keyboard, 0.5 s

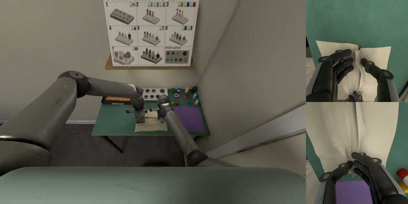R 67 768 394, 0 100 2, 1 -2 100, 0, tips 0 -19 143, 23 -4 145, 0 -2 146, -23 -4 145. L -93 768 387, 0 100 -1, 0 1 100, 17, tips 0 18 144, 23 -23 147, 0 -17 146, -23 -14 146. Base. Head 0 54. Camera 786, 0 81 58, 100 0 0

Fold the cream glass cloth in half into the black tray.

L> r3 z8 thumb 0 2 1 index 0 3 0 middle 0 -1 0
